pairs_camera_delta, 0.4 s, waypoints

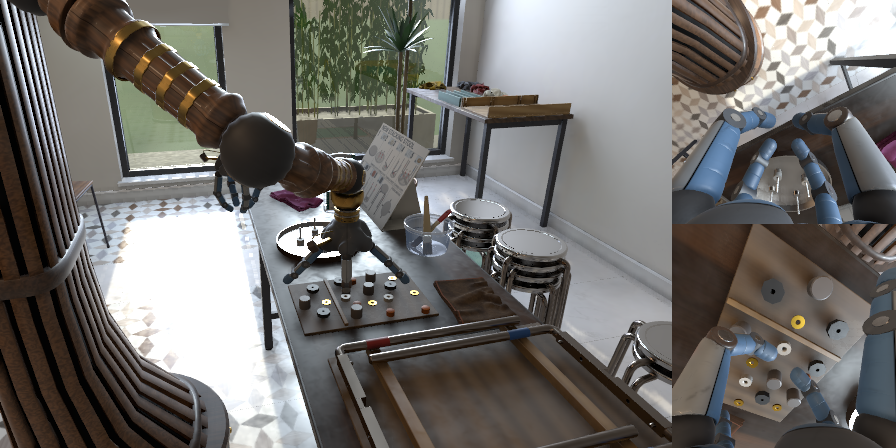R 24 151 1233, -1 91 40, 0 -40 91, 33, tips 0 -26 162, 144 0 160, 0 26 163, -146 0 157. L -302 -61 1562, -1 92 40, -50 -35 79, 40, tips 0 30 179, 30 0 179, 0 -30 179, -30 0 179. Base. Camera 685, 1 -92 -40

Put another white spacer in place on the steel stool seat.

R: position x=-1 y=+40 z=+18 rotation rx=+0.0 ry=+0.1 rz=+0.0 grip=-1 thumb thumb_x=+0 thumb_y=+0 thumb_z=+0 index index_x=+3 index_y=+0 index_z=-3 middle middle_x=+0 middle_y=+0 middle_z=+0 ring ring_x=+0 ring_y=+0 ring_z=+0 | L: position x=+0 y=+0 z=+0 thumb thumb_x=+0 thumb_y=+0 thumb_z=+0 index index_x=+0 index_y=+0 index_z=+0 middle middle_x=+0 middle_y=+0 middle_z=+0 ring ring_x=+0 ring_y=+0 ring_z=+0 | base forward=+0 left=+0 turn_left=+0.0
